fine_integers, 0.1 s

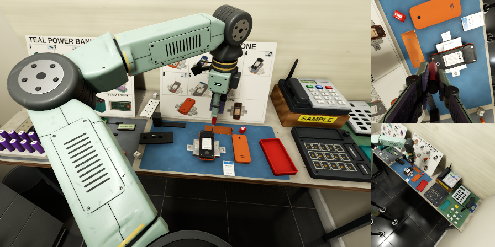R 676 -63 944, 1 1 -100, -95 32 0, 13. Base. Head 4 45. Camera 237 5 1319, 70 5 -71, 6 -100 0
67592,-6263,94387,-18215,25462,50,1252,0,0,0,650,7890

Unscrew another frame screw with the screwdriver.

67592,-6263,94687,-18576,25276,-81,5,-7,-14,1,624,7885
